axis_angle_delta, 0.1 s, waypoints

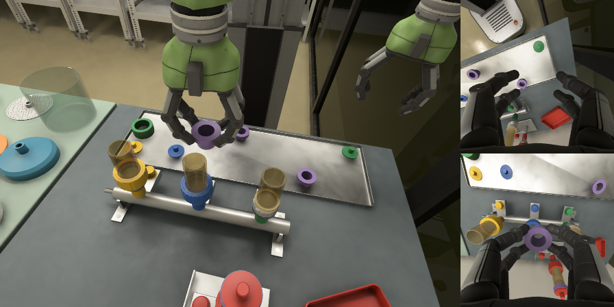R 600 -147 245, 0 0 -100, 5 100 0, 26, tips 19 -19 147, 18 23 146, -18 24 146, -18 -21 146. L 458 199 229, 1 0 -100, 51 86 1, 60, tips 18 38 146, 18 -37 146, -18 -38 147, -18 38 147. Base. Camera 879 -109 518, -65 1 -76, -4 100 4

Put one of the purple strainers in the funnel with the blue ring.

right position: 3.1 -1.7 -0.3; rotation: -0.14 -0.64 -0.76 0.6; gripper: 1.0; thumb: 0.0 1.1 -0.4; index: 0.0 -1.5 -0.5; middle: 0.0 -1.6 -0.5; ring: 0.0 1.5 -0.5
left position: 0.0 0.0 0.0; rotation: -0.09 0.22 -0.97 0.8; gripper: 6.1; thumb: 0.1 0.1 0.0; index: 0.0 0.0 0.0; middle: 0.0 0.0 0.0; ring: 0.0 0.1 0.0
base: 0.0 0.0 0.0
